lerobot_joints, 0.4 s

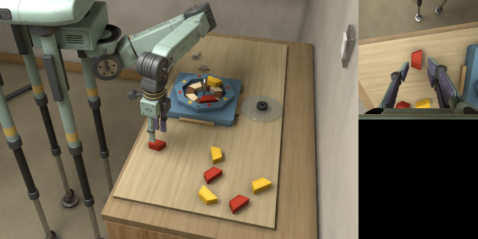R joints -21 109 71 130 63 91 83, 442 -252 937, 0 1 -100, 28 96 1, 45. Torso joints 613. Base. Camera 616 -1156 1771, -8 76 -65, 99 11 0
{"j1.pos": -21.3, "j2.pos": 109.1, "j3.pos": 71.2, "j4.pos": 130.5, "j5.pos": 63.3, "j6.pos": 91.4, "j7.pos": 83.4, "grip.pos": 37, "t1.pos": 613.3, "forward.pos": 0.0, "left.pos": 0.0, "turn_left.pos": 0.0}

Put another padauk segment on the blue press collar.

{"j1.pos": -20.4, "j2.pos": 108.5, "j3.pos": 72.9, "j4.pos": 131.4, "j5.pos": 65.0, "j6.pos": 90.0, "j7.pos": 82.9, "grip.pos": 37, "t1.pos": 613.3, "forward.pos": -0.2, "left.pos": 0.1, "turn_left.pos": 0.0}
